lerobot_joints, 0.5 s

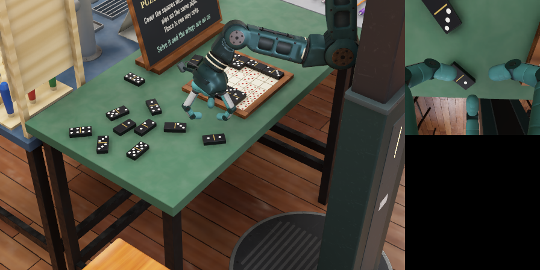R joints -35 -16 120 19 -68 150, 278 178 60, 0 0 -100, -45 -89 0, 47, tips 0 -32 137, 28 16 136, -27 16 136. Torso joints 766. Base. Camera -582 1295 1168, 48 -60 -64, -79 -62 0
{"j1.pos": -34.7, "j2.pos": -16.0, "j3.pos": 119.6, "j4.pos": 19.1, "j5.pos": -68.3, "j6.pos": 150.3, "grip.pos": 32, "thumb_x.pos": 0.0, "thumb_y.pos": -31.6, "thumb_z.pos": 136.6, "index_x.pos": 27.5, "index_y.pos": 15.9, "index_z.pos": 136.2, "middle_x.pos": -27.3, "middle_y.pos": 15.8, "middle_z.pos": 136.3, "t1.pos": 766.1, "forward.pos": 0.0, "left.pos": 0.0, "turn_left.pos": 0.0}

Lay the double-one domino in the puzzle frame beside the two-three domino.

{"j1.pos": -48.2, "j2.pos": -15.5, "j3.pos": 119.2, "j4.pos": 7.6, "j5.pos": -64.2, "j6.pos": 168.8, "grip.pos": 31, "thumb_x.pos": 0.0, "thumb_y.pos": -31.5, "thumb_z.pos": 136.6, "index_x.pos": 27.0, "index_y.pos": 15.7, "index_z.pos": 137.0, "middle_x.pos": -26.8, "middle_y.pos": 15.6, "middle_z.pos": 137.0, "t1.pos": 766.1, "forward.pos": 0.1, "left.pos": 0.0, "turn_left.pos": 0.0}
